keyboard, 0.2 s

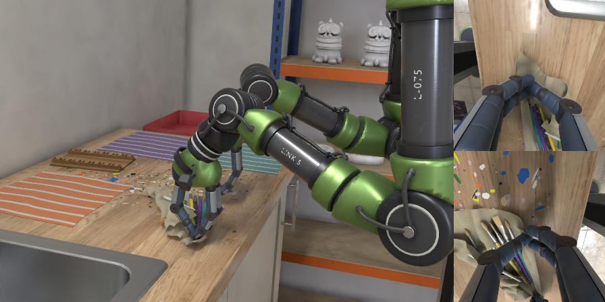R 6 379 1080, 2 100 -1, 98 -2 -22, 0, tips 0 -6 146, 12 4 148, -12 4 147. L -37 396 885, 2 100 0, -95 2 30, 0, tips 0 6 146, 12 -1 146, -12 -4 147. Base. Camera 1330, 1 27 96, 100 -5 0

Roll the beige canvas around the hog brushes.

-
